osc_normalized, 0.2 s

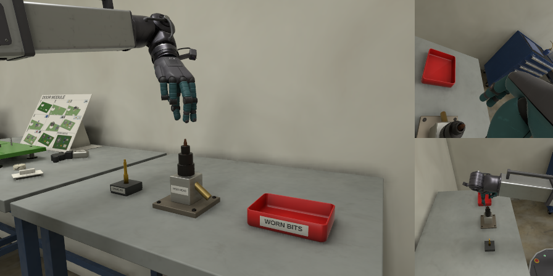R 664 -193 214, 0 -1 -100, -54 -84 1, 62, tips 15 9 122, 24 86 123, 6 86 123, -8 31 78, -18 32 70. Base. Camera 133 -586 264, 84 52 -16, 52 -85 -2

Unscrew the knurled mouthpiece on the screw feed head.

[-0.001, -0.003, -0.073, -0.004, -0.002, -0.072, -0.17, 0.000, 0.032, 0.000, 0.001, -0.016, 0.000, 0.001, -0.029, 0.000, 0.000, 0.000, 0.000, 0.000, 0.000, 0.000, 0.000, 0.000, 0.000]
